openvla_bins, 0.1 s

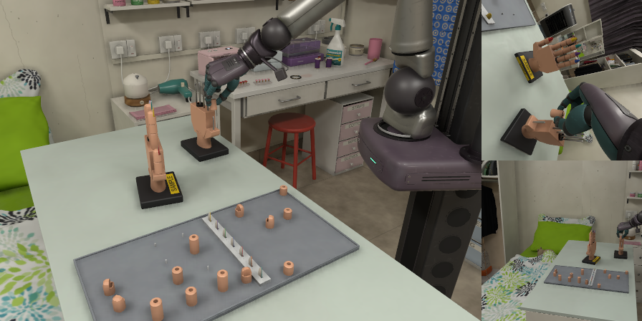R -72 -157 1048, -36 60 72, -82 16 -54, 5, tips 15 33 124, 16 59 126, 7 45 63, -10 43 56, -22 42 51. Base. Camera 528, 0 -89 -46

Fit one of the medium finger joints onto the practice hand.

127 130 132 139 124 129 0 128 128 128 128 128 128 128 128 128 128 128 128 128 128 128 128 128 128
